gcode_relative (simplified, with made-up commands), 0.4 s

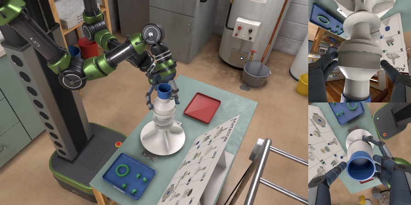R 551 -15 1062, 0 0 -100, -90 45 0, 62, tips 0 -40 146, 12 39 147, -12 39 147. L 546 -8 982, 51 -65 -56, 78 62 -1, 101, tips 0 59 146, 12 -59 147, -12 -59 147. Base. Camera 805 -683 1722, -29 64 -71, 91 41 0

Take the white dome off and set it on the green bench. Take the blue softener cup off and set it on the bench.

T1 G91 G1 X0.0 Y0.0 Z0.0 A0.0 B0.0 C0.0 S37.5
T1 M100 (thumb) 0.0 11.6 -1.9
T1 M100 (index) 0.0 -9.6 -0.9
T1 M100 (middle) 0.0 -8.7 -0.8
T2 G91 G1 X0.0 Y0.0 Z0.0 A0.0 B0.0 C0.0 S91.4
T2 M100 (thumb) 0.0 -1.8 -0.1
T2 M100 (index) 0.0 -2.1 -0.1
T2 M100 (middle) 0.0 7.9 -0.1
